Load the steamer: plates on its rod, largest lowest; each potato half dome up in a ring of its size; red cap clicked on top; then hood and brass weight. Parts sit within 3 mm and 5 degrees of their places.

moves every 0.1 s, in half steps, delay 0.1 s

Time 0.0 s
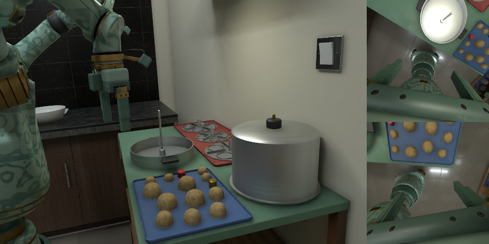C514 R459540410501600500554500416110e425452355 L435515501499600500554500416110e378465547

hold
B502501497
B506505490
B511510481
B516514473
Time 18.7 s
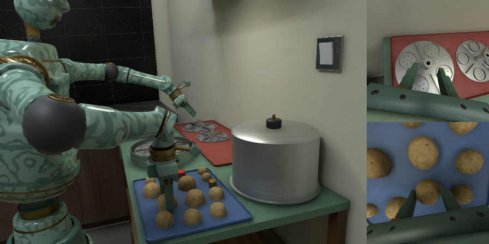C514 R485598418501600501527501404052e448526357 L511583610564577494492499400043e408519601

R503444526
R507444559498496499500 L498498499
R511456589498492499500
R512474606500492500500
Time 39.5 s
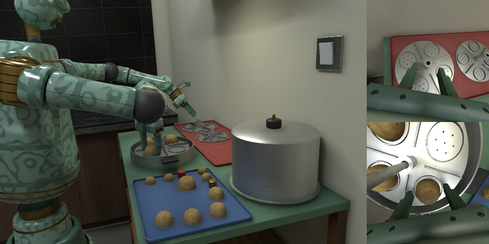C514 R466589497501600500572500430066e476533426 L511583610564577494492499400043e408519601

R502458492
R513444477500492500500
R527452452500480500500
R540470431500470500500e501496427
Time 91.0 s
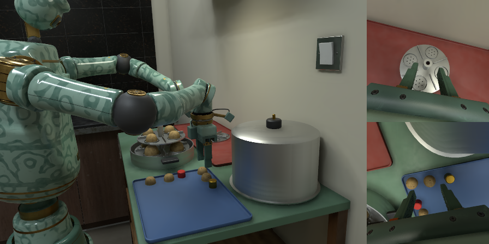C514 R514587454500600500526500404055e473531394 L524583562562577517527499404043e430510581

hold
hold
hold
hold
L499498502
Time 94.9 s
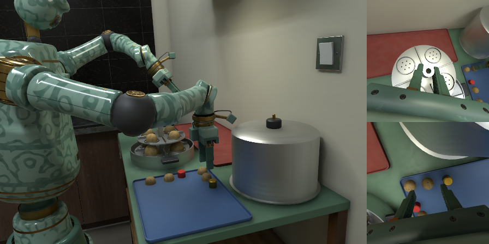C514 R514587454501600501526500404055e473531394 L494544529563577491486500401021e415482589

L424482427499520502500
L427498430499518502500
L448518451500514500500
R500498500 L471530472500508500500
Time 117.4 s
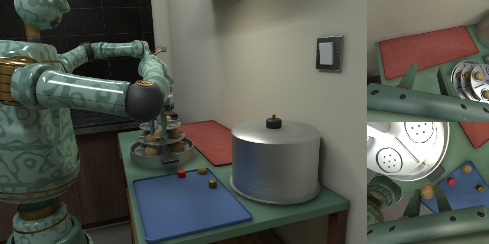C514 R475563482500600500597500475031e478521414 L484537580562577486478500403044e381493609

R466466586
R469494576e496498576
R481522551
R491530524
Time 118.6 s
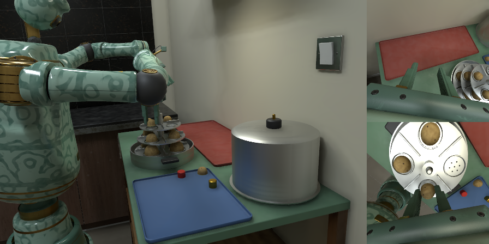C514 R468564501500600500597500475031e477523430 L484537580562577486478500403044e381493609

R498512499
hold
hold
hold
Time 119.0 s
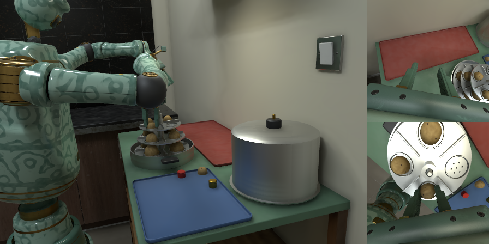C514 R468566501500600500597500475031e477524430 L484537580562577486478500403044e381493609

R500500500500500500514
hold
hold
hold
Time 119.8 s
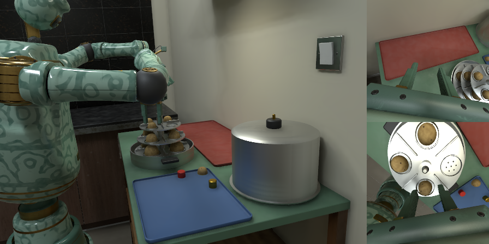C514 R470561499500600501597500475045e478521429 L484537580562577486478500403044e381493609

R572478442e504498445
R577512440e500528446
R574542441500500500500e495546448
R569558446e491556455
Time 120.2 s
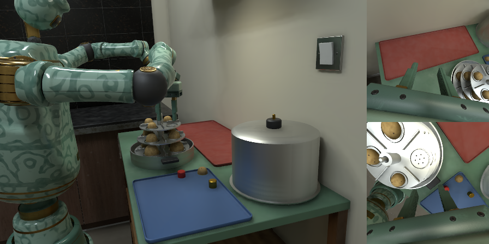C514 R488561486499600501597501475045e478523416 L484537580562577486478500403044e381493609

R564568448
R563572450
R563572450
R561570451
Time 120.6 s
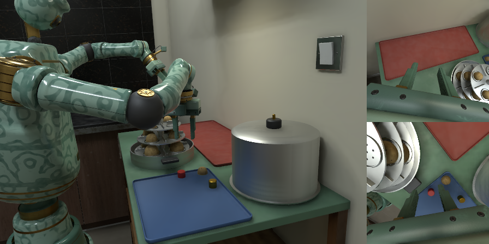C514 R502576475499600501597501475045e475535409 L484537580562577486478500403044e381493609

R555562456
R544548465
R528532477
R511514491
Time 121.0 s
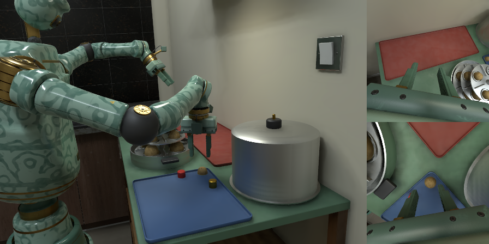C514 R511587467499600501597501475045e472542406 L484537580562577486478500403044e381493609

R502502499501502498500
hold
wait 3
R498498501
hold
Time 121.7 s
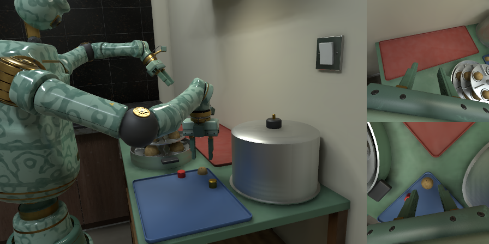C514 R512587467500600501597500474045e472542406 L484537580562577486478500403044e381493609

hold
hold
R498522499
R498546499e486534506
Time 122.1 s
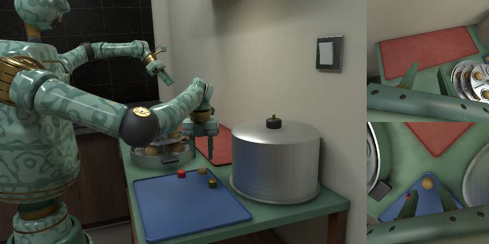C514 R511589467500600501597500474045e472543406 L484537580562577486478500403044e381493609

R498550499
R498542501501500498500
R498524499
hold
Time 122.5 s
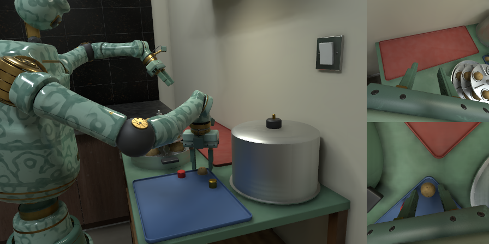C514 R511598467500600501597500474045e469549407 L484537580562577486478500403044e381493609

hold
hold
R500498500500500500460
R500498500500500500460
R500498500500500500470
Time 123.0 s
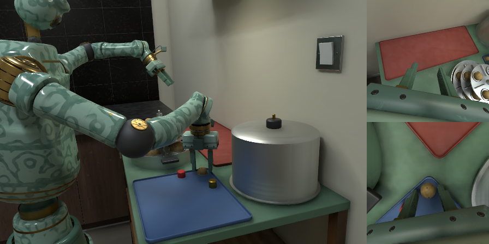C514 R511598467501600501597500474029e469549407 L484537580562577486478500403044e381493609

hold
R498486501
R497462503
R493436510
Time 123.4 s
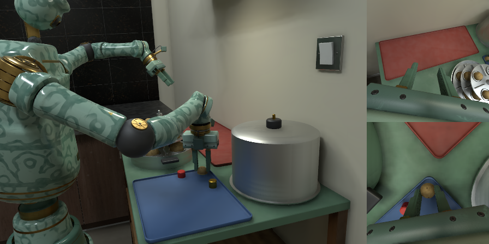C514 R511597467501600501597500474029e469548407 L484537580562577486478500403044e381493609

R485418521
R474412536
R465420552
R458430564499498502500
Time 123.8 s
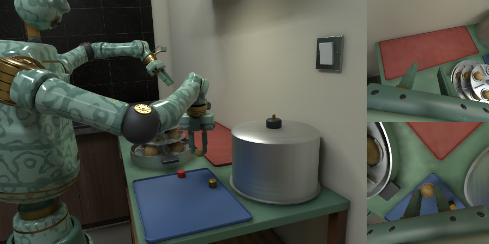C514 R507579473501600501597499474029e475536410 L484537580562577486478500403044e381493609

R453440573
R450448577500498500500
R448450576e506464562
R450450575e501464565
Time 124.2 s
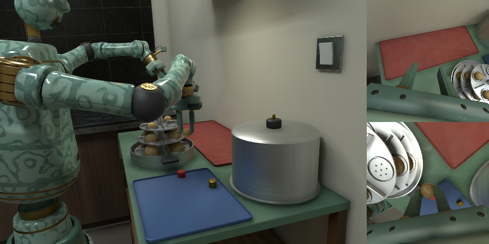C514 R499568487501600501597499475029e477529419 L484537580562577486478500403044e381493609

R450452575e499460566
R458470564
R470500543
R485514523
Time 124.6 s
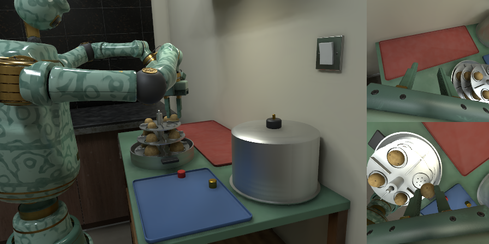C514 R488559504501600500597499475029e477521434 L484538580562577486478500403044e381493609

R493510508
hold
hold
hold
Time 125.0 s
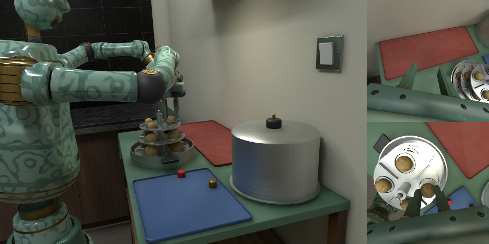C514 R486561506501600501597500475029e476522435 L484537580562577486478500403044e381493609

hold
hold
R499498496
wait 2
R500500500
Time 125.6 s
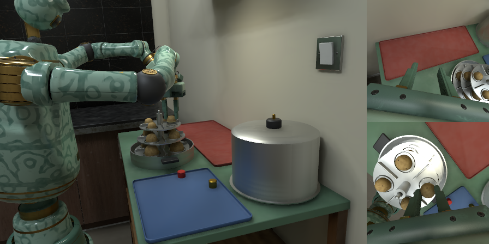C514 R487561505501600501597500475029e476522435 L484537580562577486478500403044e381493609

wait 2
R499510502
R499520502
R499520502
R498514499
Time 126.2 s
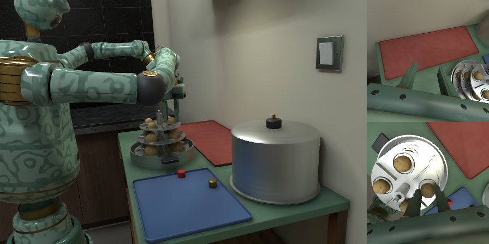C514 R487563505500600501597500475029e476524435 L484537580562577486478500403044e381493609

R498508499
hold
hold
hold
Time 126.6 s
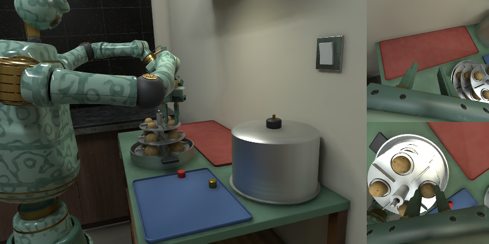C514 R487565506501600501597500475029e476526435 L484537580562577486478500403044e381493609

R500500500500500500516
hold
hold
hold
R500486492500498500500
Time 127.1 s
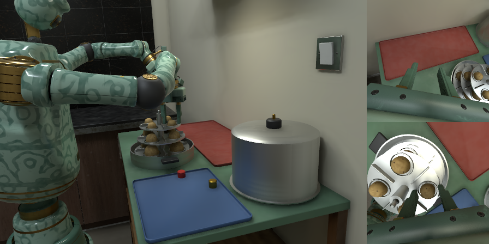C514 R487565506500600501597500475045e476526435 L484537580562577486478500403044e381493609

R501466482500496500500
R506466458500490500500
R512488426500478500500e508508431
R515518408500472500500e502536417
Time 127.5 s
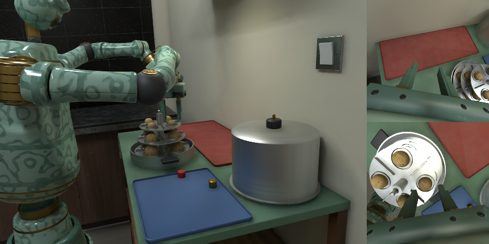C514 R487560501501600501598500479045e477522431 L484537580562577486478500403044e381493609

R513548410500470500500e493556419
R512566418498470501500e485566426
R511574422498472501500
R511574424500472500500
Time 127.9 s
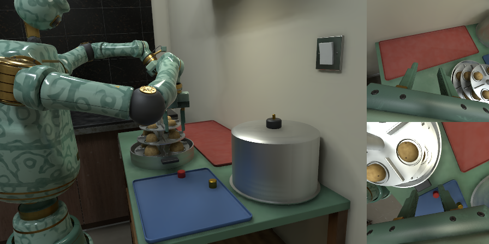C514 R491571481501600501600499504045e475537410 L484538580562577486478500403044e381493609

R511574424500472500500
R510564432498476499500
R508550446498482499500
R504532468498488499500
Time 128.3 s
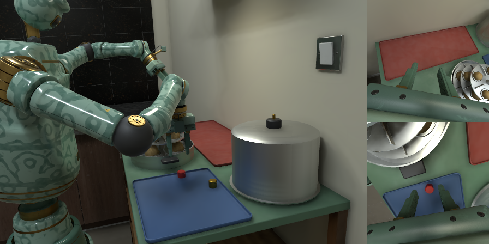C514 R493584467500600501598500521045e469546400 L484537580562577486477500403044e381493609

R502514486
Re496508501
hold
hold
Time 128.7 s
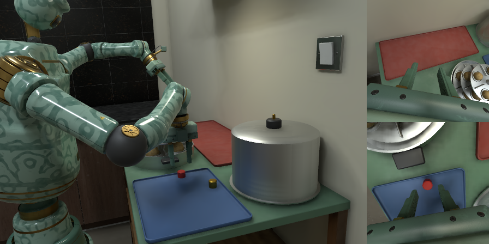C514 R494589462500600500596500526045e466550397 L484537580562577486478500403044e381493609

hold
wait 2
R498498501
hold
hold
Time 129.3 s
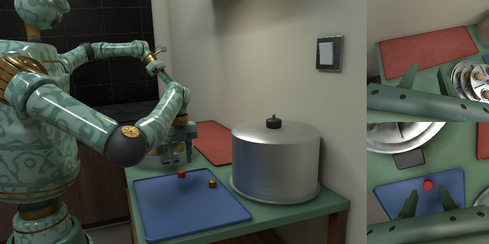C514 R494588463500600500597499526045e466550397 L484537580562577486478500403044e381493609

hold
R500522500502500501493
R500546500
R500552500
R498542499
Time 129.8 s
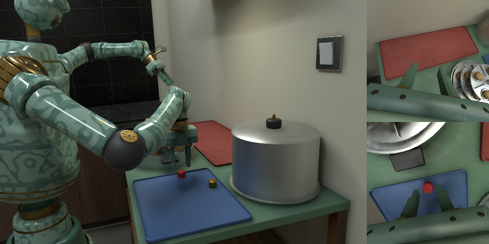C514 R494593463500600501596500526038e464553398 L484537580562577486478500403044e381493609

R498524499
hold
hold
hold
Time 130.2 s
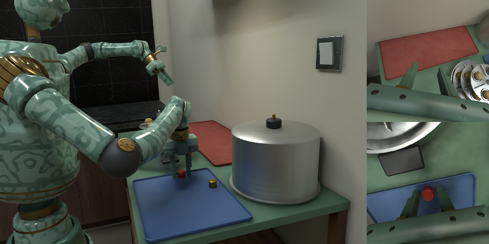C514 R494599463500600501596500526038e462557398 L484537580562577486478500403044e381493609

R500498500500500500462
hold
hold
R498500499
R498486499
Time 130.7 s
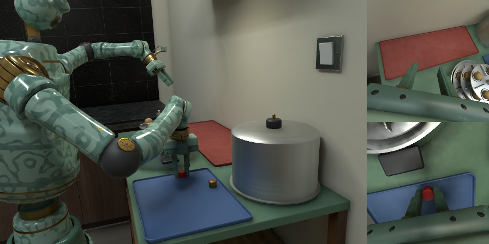C514 R494599463500600501596500526025e462557398 L484537580562577486478500403044e381493609

R498462501
R497438510500504500500
R492420520500514500500e533450510
R489414530500522500500
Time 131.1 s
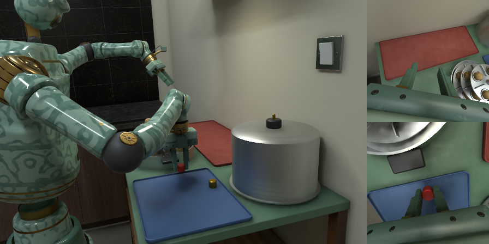C514 R493590464501600501597499524025e467549399 L484537580562577486478500403044e381493609

R483416541499530502500
R482420547499534502500
R481420551500536500500
R478424552500536500500
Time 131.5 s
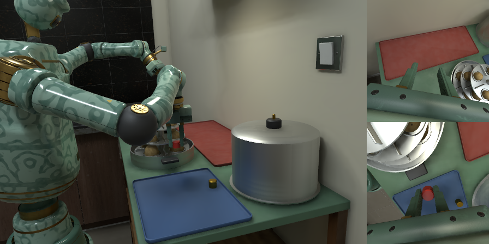C514 R491574472501600501600499504025e473537403 L484537580562577486478500403044e381493609

R477430554501536502500e521434548
R476438560501534502500e515442555
R475446563500534500500e509444559
R473456567501536498500e504448562
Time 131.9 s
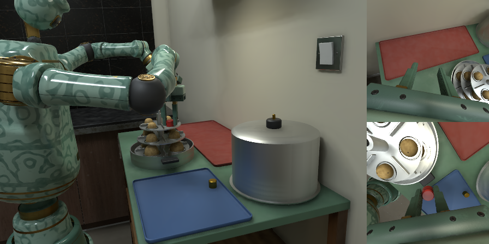C514 R485558486500600501597500475025e479519417 L484537580562577486478500403044e381493609

R472464571502536501500e500456563
R471472575502534501500e496462570
R468482578502534501500e490470574
R470490572501530498500e486478567
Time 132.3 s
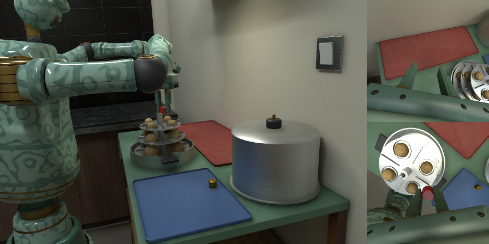C514 R480551499500600501588500453025e478512428 L484538580562577486478500403044e381493609

R476496558501524498500
R485498537502514501500
R493500515502506501500
hold
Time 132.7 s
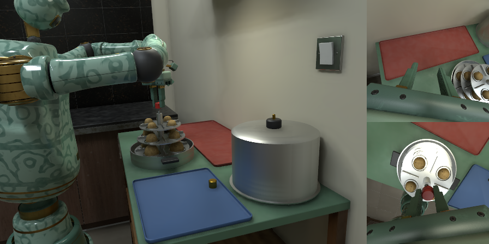C514 R475550512501600500578500437025e475508441 L484537580562577486478500403044e381493609

hold
hold
R500506500
R501514498
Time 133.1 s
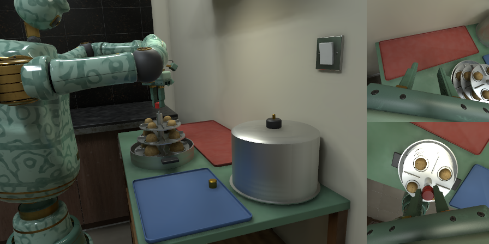C514 R475550512501600501577500437025e475508441 L484537580562577486478500403044e381493609

R501518498
R498516499501500498500
R498514499
R500514500
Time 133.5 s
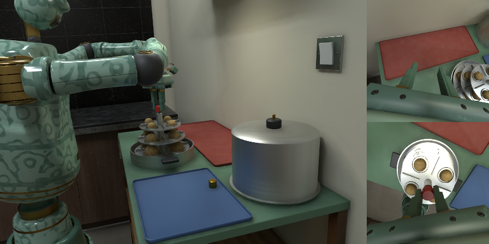C514 R475553512501600501578500437025e476511440 L484537580562577486478500403044e381493609

R500516500
R500514500
hold
R500514500
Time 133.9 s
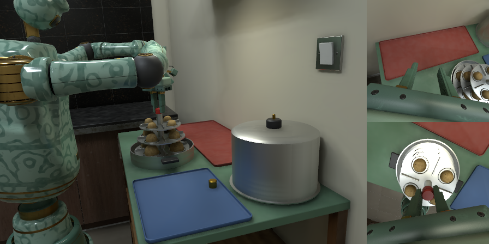C514 R475555512501600501578500437025e476512440 L484537580562577486478500403044e381493609

hold
hold
R500504500
R500494500
R500492500
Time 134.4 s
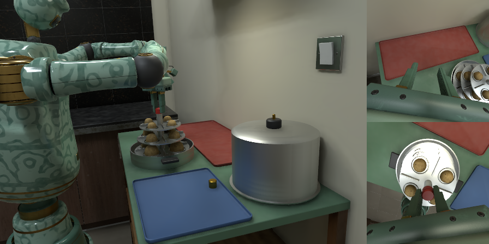C514 R475555512501600501578500437025e476512440 L484538580562577486478500403044e381493609

hold
hold
hold
R500492500500500500511
hold
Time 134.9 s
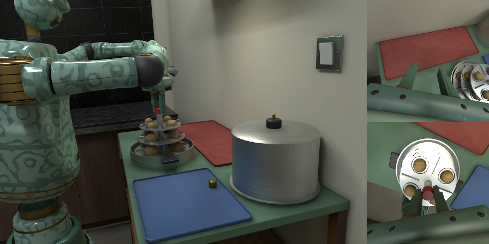C514 R475555512501600501578500437025e476512440 L484537580562577486478500403044e381493609

hold
hold
R499496498
R501472496
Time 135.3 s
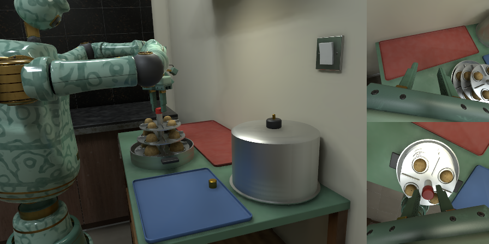C514 R475554512501600501578500437036e476511440 L484537580562577486478500403044e381493609

R506446493e499466496
R523428480501504498500e501456484
R543426463501508496500e504454466
R565448444504514493500e509472448
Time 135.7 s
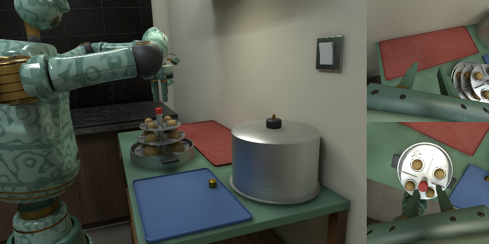C514 R480540508503600502576499435036e476502436 L484537580562577486478500403044e381493609

R578474434507518492500
R584492429507518492500
R582500429505518491500
R582502429505518491500
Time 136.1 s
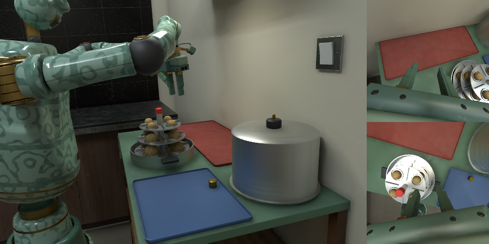C514 R496537495508600506567499426036e478502425 L484537580562577486478500403044e381493609

R584504429505518491500
R584506429505518491500e500526450
R582506429505518491500e500528458
R582508429505518491500
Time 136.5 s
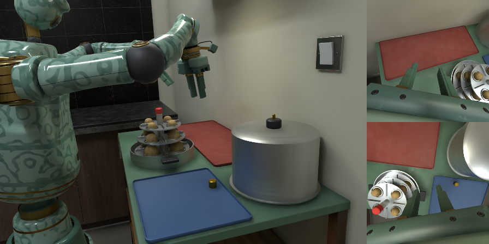C514 R514538480515598508557498418036e478506413 L484537580562577486478500403044e381493609

R584508429505518491500
R584506429505518491500
R584506429505518489500
R584506429505518489500
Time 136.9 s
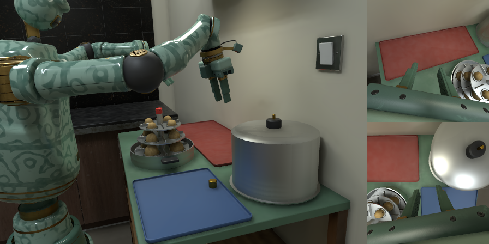C514 R532540464522597509545498411036e478510406 L484537580562577486478500403044e381493609

R584508429505518489500
R583508431505518489500
R581506433505516491500
R565504444505514491500
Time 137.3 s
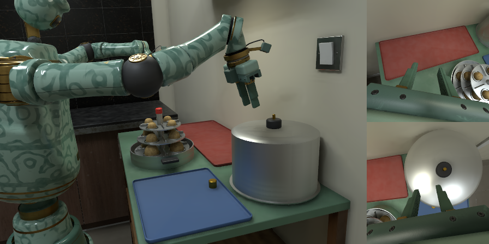C514 R551542448530595510533500405036e478513404 L484537580562577486478500403044e381493609

R548502460504510493500
R525500478502506494500
R508498494
hold
